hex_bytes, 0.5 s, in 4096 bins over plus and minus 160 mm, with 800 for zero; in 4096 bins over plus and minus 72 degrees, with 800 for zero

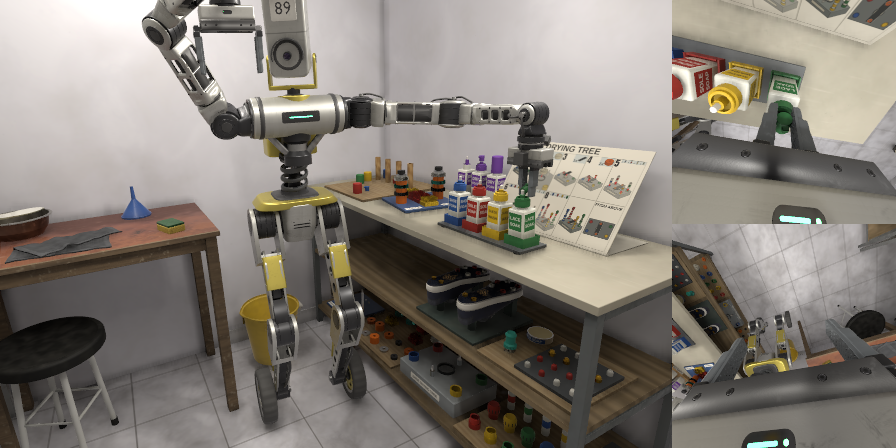R -223 -59 985, 0 100 0, -94 0 -33, 110. L 518 286 1156, 1 100 -1, 45 -1 -89, 19. Base. Camera 1231, -1 30 96, 100 4 0

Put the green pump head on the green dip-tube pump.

80080080080080080000080D8117738038037FCAF9800800800
